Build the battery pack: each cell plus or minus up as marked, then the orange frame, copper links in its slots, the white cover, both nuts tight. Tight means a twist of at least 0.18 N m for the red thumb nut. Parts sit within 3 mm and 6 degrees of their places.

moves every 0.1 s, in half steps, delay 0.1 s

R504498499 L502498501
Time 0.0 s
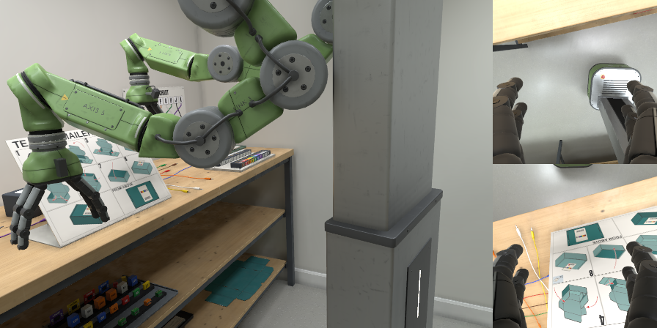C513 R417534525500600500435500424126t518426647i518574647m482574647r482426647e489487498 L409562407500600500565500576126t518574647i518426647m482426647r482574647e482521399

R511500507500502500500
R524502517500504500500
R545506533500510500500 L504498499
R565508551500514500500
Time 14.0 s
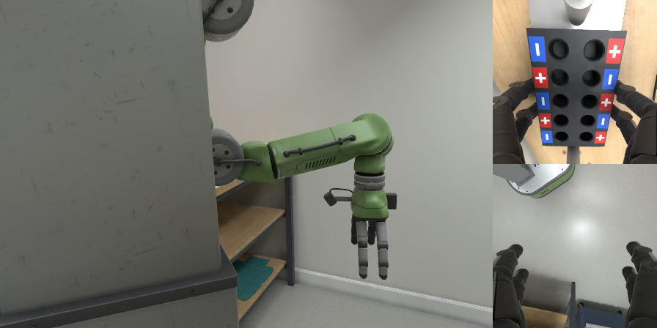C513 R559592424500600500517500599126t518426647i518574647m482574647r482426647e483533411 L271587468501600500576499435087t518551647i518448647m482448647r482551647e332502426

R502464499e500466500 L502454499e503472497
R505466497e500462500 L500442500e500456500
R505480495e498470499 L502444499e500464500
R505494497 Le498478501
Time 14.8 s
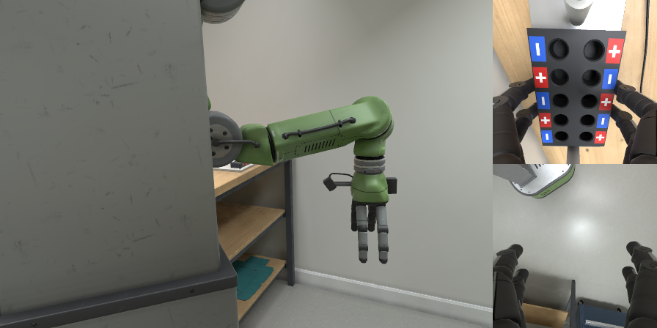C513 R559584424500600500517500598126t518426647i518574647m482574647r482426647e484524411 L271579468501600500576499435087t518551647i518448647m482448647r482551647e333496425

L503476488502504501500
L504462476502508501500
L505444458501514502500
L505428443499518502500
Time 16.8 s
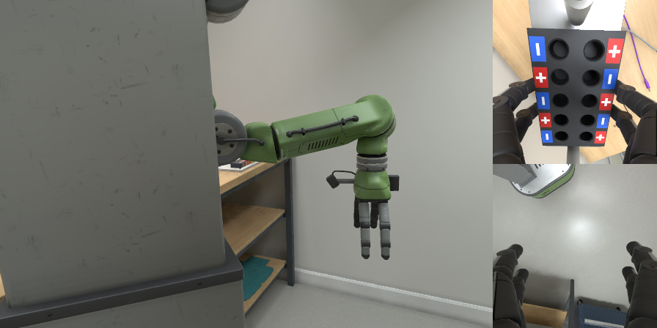C513 R562584429500600500518500598126t518426647i518574647m482574647r482426647e487524416 L274552450500600501551501414087t518551647i518448647m482448647r482551647e342505415

L506490508 B538465490
B543461489
L505488497 B546458488
B549456487
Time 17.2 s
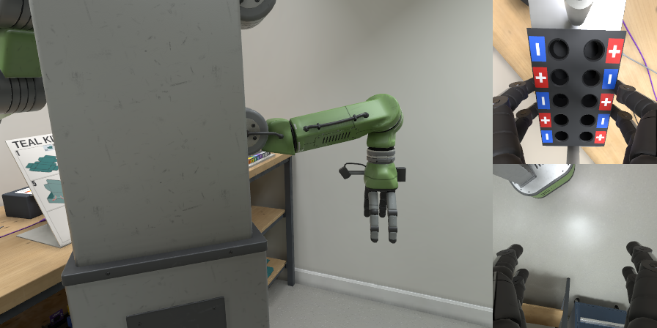C513 R575584450500600500522500598126t518426647i518574647m482574647r482426647e500524441 L288552482500600500548500412087t518551647i518448647m482448647r482551647e355505446

B550455487
B550455487
B548455487
B546457488
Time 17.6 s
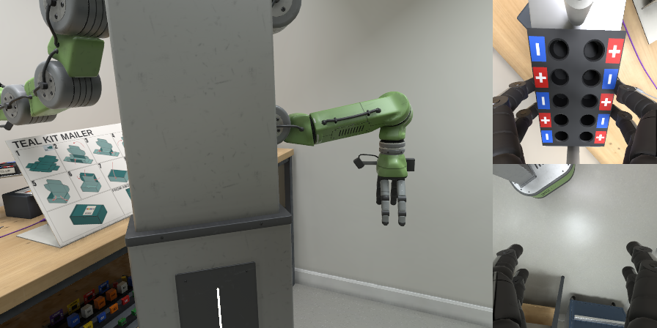C513 R590584472500600500526500597126t518426647i518574647m482574647r482426647e515524465 L305552515500600500544500410087t518551647i518448647m482448647r482551647e371505476

B542462489
L502486492502500501500 B538466490
B532471491
B526477493
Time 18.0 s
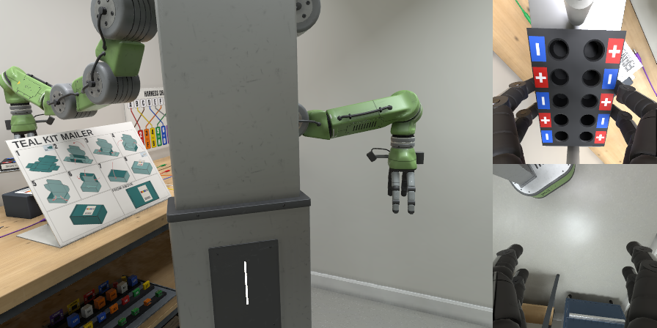C513 R602584487500600500528500596126t518426647i518574647m482574647r482426647e524524480 L318552538500600500542500409087t518551647i518448647m482448647r482551647e380505494

B518484495
B511490498
B505496499
B506496499
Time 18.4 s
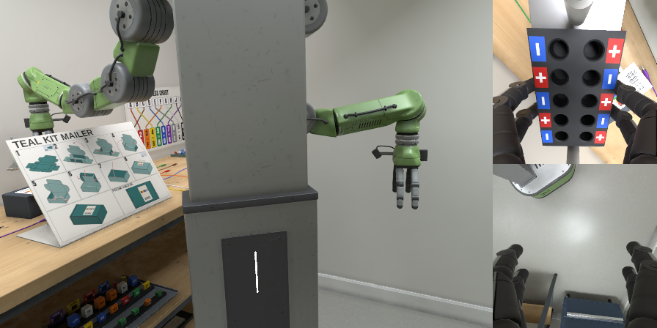C513 R607584494500600500530500596126t518426647i518574647m482574647r482426647e531524490 L324552548500600500541500409087t518551647i518448647m482448647r482551647e387505505

B512492496
B522485494
B531479492
L514486516 B538474490
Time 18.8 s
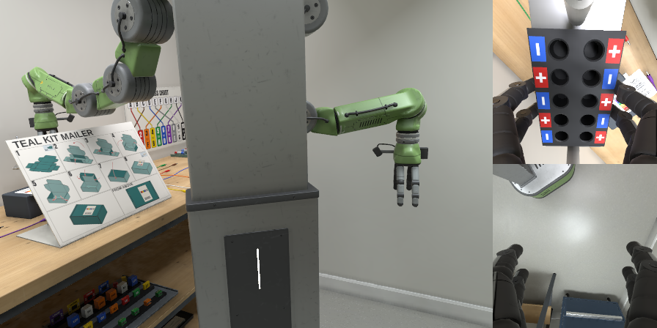C513 R610583497501600501531499595126t518426647i518574647m482574647r482426647e534524495 L327552555500600501540501408087t518551647i518448647m482448647r482551647e390505512

B544470488
B549466487
B552464486
B553463486
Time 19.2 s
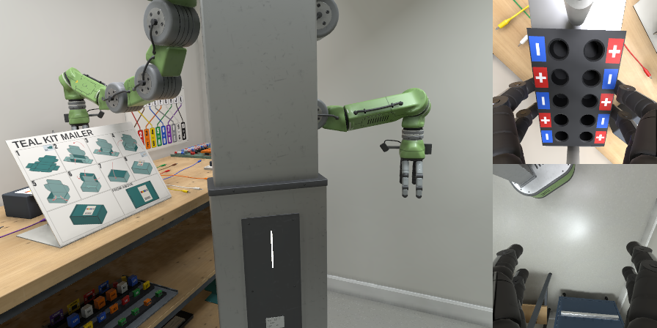C513 R622584517500600500534500594126t518426647i518574647m482574647r482426647e544524514 L342552586500600500536500407087t518551647i518448647m482448647r482551647e401505537

B555462485
B555462485
B554463485
B551464486
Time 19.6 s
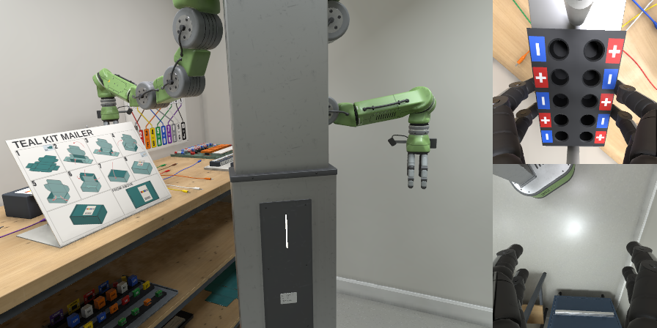C513 R636584537500600500538500592126t518426647i518574647m482574647r482426647e559524538 L359552618500600501532501405087t518551647i518448647m482448647r482551647e417505567

B547467487
B542471489
B535476491
B528481493
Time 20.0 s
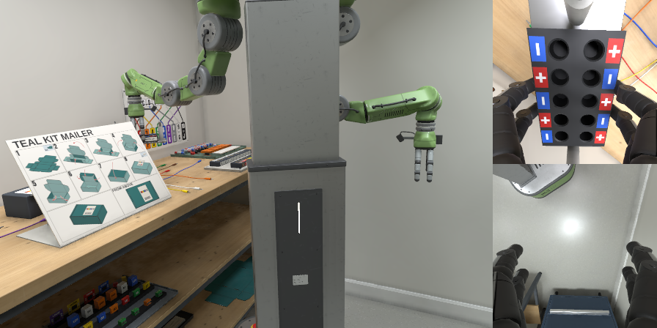C513 R650584554500600499542500591126t518426647i518574647m482574647r482426647e572524558 L376552646500600500528500404087t518551647i518448647m482448647r482551647e432505592

B520486494
B512492496
B505497499
B506497499
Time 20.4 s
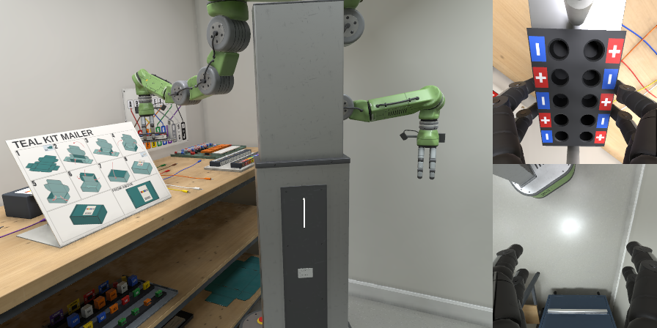C513 R655584560500600500543500590126t518426647i518574647m482574647r482426647e579524568 L382552656500600500527500404087t518551647i518448647m482448647r482551647e439505604

B512494497
B521489495
B530485493
B538481491
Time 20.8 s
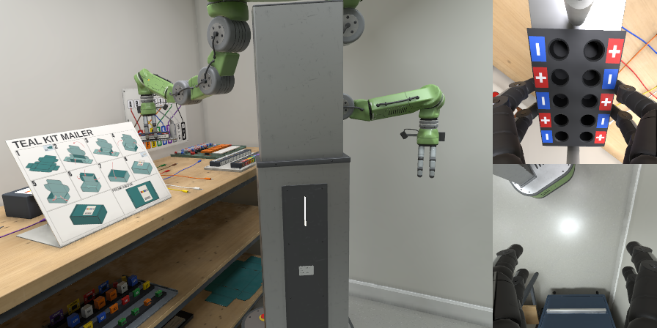C513 R657584563501600500544499590126t518426647i518574647m482574647r482426647e581524572 L385552661501600501526501403087t518551647i518448647m482448647r482551647e441505610

B543477490
B548475489
B552473488
B554472488
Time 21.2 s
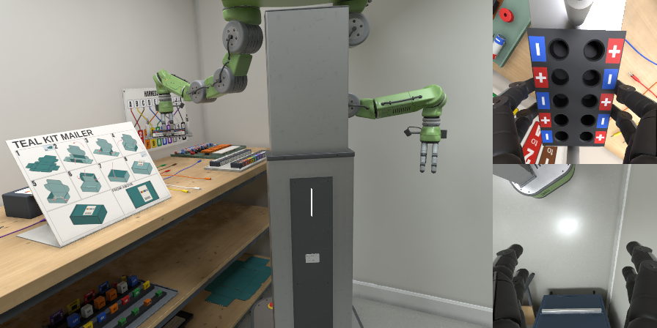C513 R669584583500600500547500588126t518426647i518574647m482574647r482426647e594524595 L402552692500600501522501403087t518551647i518448647m482448647r482551647e456505638

B556470487
B557470487
B556471487
B554472487
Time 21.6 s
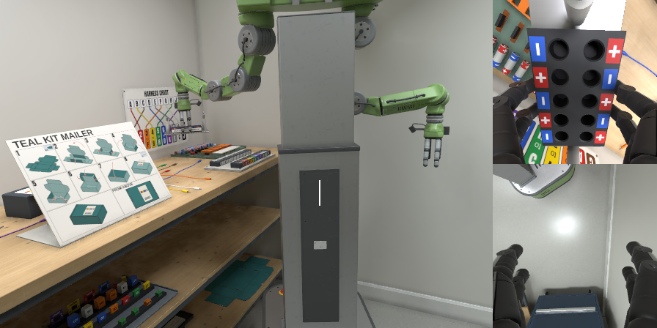C513 R683584603500600500551500586126t518426647i518574647m482574647r482426647e608524617 L420552722500600500519500402087t518551647i518448647m482448647r482551647e472505666

B551473488
B547475489
B542478490
B535482492
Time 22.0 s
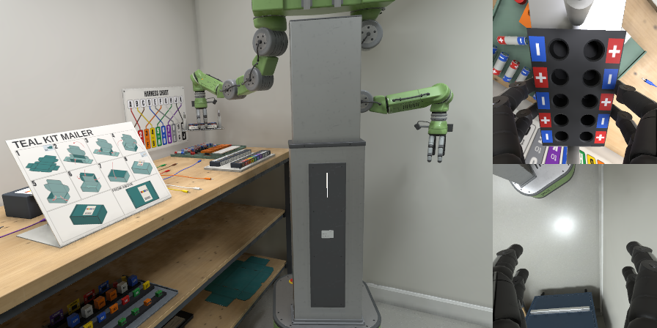C513 R694584618500600500553500585126t518426647i518574647m482574647r482426647e618524632 L435552744500600500515500401087t518551647i518448647m482448647r482551647e483505684

B528486494
B521489495
B513493497
hold
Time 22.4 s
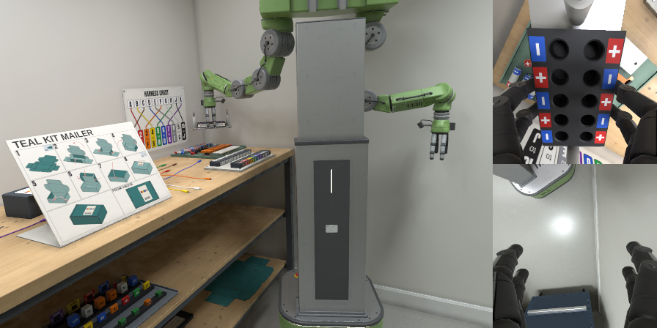C513 R701584626500600500555500583126t518426647i518574647m482574647r482426647e626524644 L444552758500600500514500401087t518551647i518448647m482448647r482551647e492505698

hold
L503486490 B500500500
L517490492500502500500
L537496493500506500500
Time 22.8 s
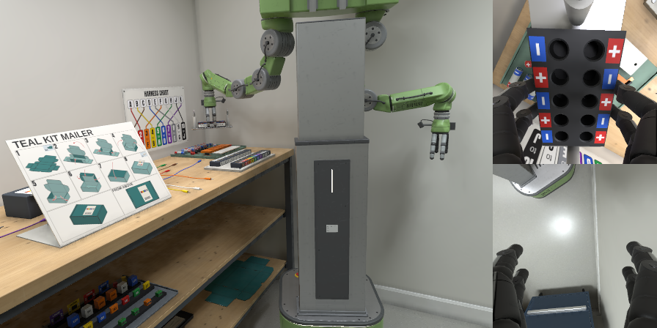C513 R700584626500600500555500583126t518426647i518574647m482574647r482426647e627524645 L444552757500600501513501401087t518551647i518448647m482448647r482551647e494506699

L562504486500512500500
L581506476499518502500
L591510469500520500500
L595510463500520500500
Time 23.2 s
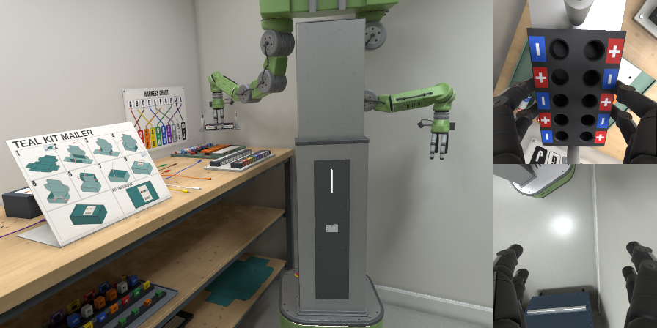C513 R701584627500600499555500583126t518426647i518574647m482574647r482426647e627524645 L458556754500600501503501400087t518551647i518448647m482448647r482551647e502511695

L595512463500520500500
L596514466499520498500
L598516468499522498500
L598516468498522499500
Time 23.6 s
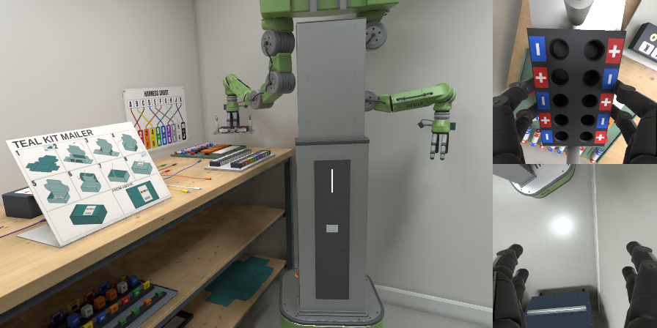C513 R701584626500600500555500583126t518426647i518574647m482574647r482426647e627524645 L478560747500600501488501401087t518551647i518448647m482448647r482551647e515519684

L598516468498520499500
L596514468499520498500
L592514467501520498500
L585514469500520500500
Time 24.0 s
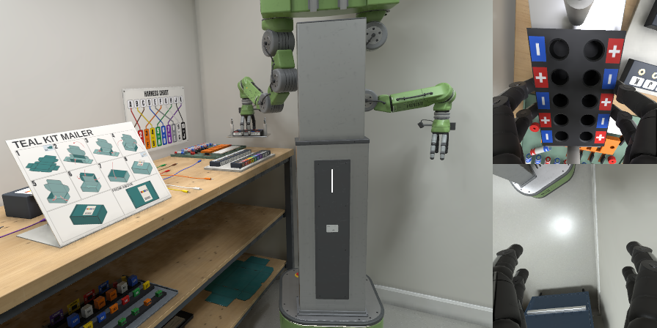C513 R701584626500600500555500583126t518426647i518574647m482574647r482426647e627524645 L501566740500600501471500404087t518551647i518448647m482448647r482551647e527524670

L565508476498514499500
L542502484499508498500
L521496493501504498500
hold
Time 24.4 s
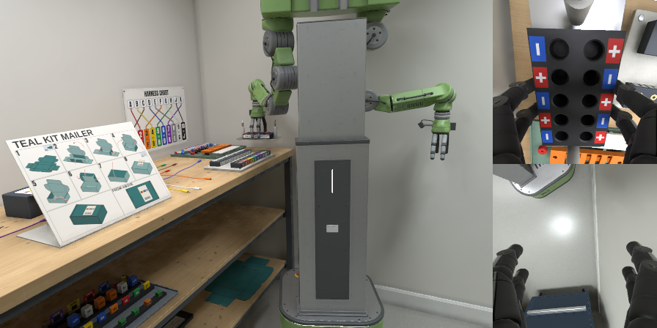C513 R701584626500600500555500583126t518426647i518574647m482574647r482426647e627524645 L511569737500600500464500407087t518551647i518448647m482448647r482551647e531525665

hold
hold
hold
L501490496
L501490496
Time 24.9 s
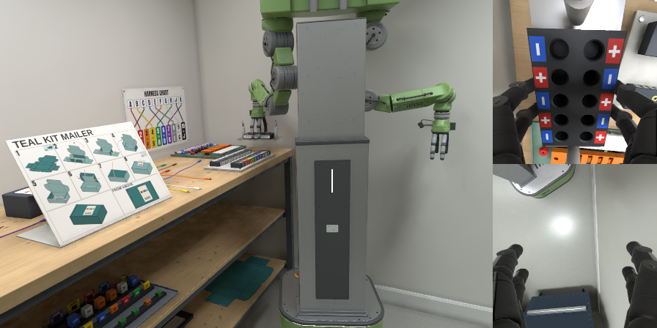C513 R701584626500600500555500583126t518426647i518574647m482574647r482426647e627524645 L511569737500600500464500407087t518551647i518448647m482448647r482551647e531526665

L499490496
hold
L501490496
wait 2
L498498501
